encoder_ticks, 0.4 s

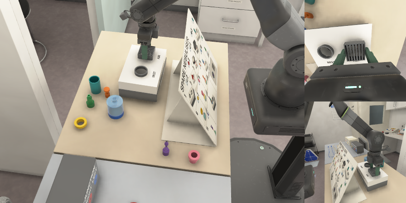R joints 16 50 82 0 47 -7, 553 -209 914, 0 0 -100, -16 -99 0, 59. Torso joints 524. Base. Camera 512 755 1737, 1 -65 -76, -100 -3 1
2231,2618,2986,2051,2585,1968,59,524,0,0,2048

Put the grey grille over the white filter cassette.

2228,2622,2986,2045,2581,1975,70,524,0,0,2048
